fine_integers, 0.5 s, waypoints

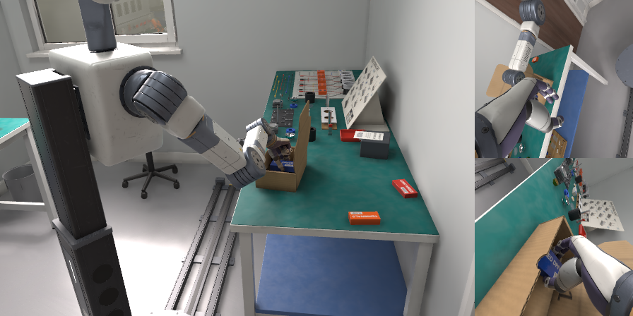R 665 -51 31, 21 -36 -91, 86 51 0, 42, tips 15 16 124, 24 73 125, 6 73 124, -10 43 56, -22 41 51. L 410 174 167, 25 0 -97, 1 100 0, 36, tips 15 -21 125, 24 -72 126, 6 -73 126, -10 -40 67, -22 -39 60. Base. Camera -370 -1022 764, 57 69 -44, 75 -66 -6
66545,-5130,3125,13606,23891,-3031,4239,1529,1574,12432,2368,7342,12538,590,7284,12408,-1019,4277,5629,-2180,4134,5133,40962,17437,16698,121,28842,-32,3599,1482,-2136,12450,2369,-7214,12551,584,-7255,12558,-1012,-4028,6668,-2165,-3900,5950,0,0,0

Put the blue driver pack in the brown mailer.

66560,-5121,2463,13598,23881,-3008,2739,1539,2922,12235,2288,6792,12432,576,6530,12184,-1051,4222,5568,-2140,4134,5139,40929,17419,16699,119,28842,-32,3640,1499,-2084,12495,2367,-7221,12549,582,-7262,12555,-969,-4045,6727,-2083,-3950,5909,-2,0,0
